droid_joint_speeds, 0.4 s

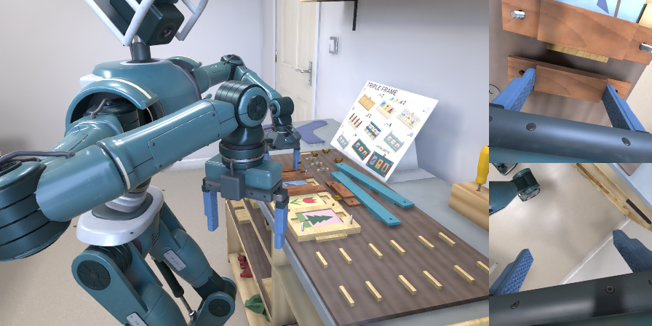R joints 92 86 -75 133 -78 102 -22, 300 -330 194, 0 0 -100, 94 -34 0, 110. L joints 105 74 -123 125 -98 72 -19, 344 313 43, 0 0 -100, -94 -33 0, 90. Torso joints 376. Base. Camera 368 -844 515, -12 92 -36, 99 12 -2

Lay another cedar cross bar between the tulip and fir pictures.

[0.00, 0.00, 0.00, -0.01, 0.00, 0.00, 0.00, 0.00, 0.10, -0.32, 0.25, 0.02, 0.29, 0.19, 0.28, 0.27, 0.000, 0.000, 0.000, 0.000]
